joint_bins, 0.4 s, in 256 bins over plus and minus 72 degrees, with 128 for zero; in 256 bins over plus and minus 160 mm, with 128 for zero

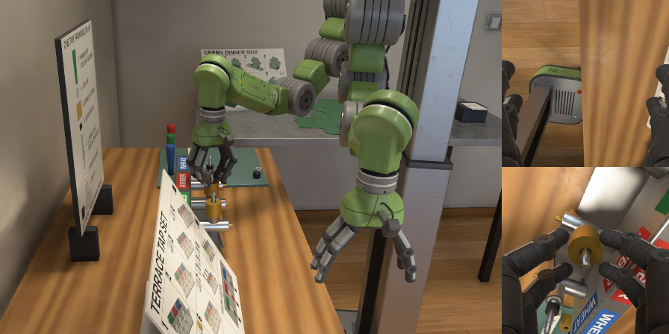R joints -49 27 19 69 116 153 128, 417 195 152, 0 0 -100, 80 60 0, 27, tips 20 -22 147, 18 21 146, -18 21 146, -18 -22 146. L joints 85 -21 82 54 115 154 -143, 115 596 189, 0 0 -100, 99 13 0, 126, tips 18 74 147, 18 -74 147, -18 -74 147, -18 74 147. Torso joints 764. Base. Camera 277 1280 648, 4 -92 -39, -100 -6 4

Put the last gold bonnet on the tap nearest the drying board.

129 119 165 108 108 150 102 62 127 130 128 128 127 128 128 126 128 128 129 128 128 128 128 128 128 128 128 255 128 128 128 128 128 128 128 128 128 128 128 128 128 128 128 128
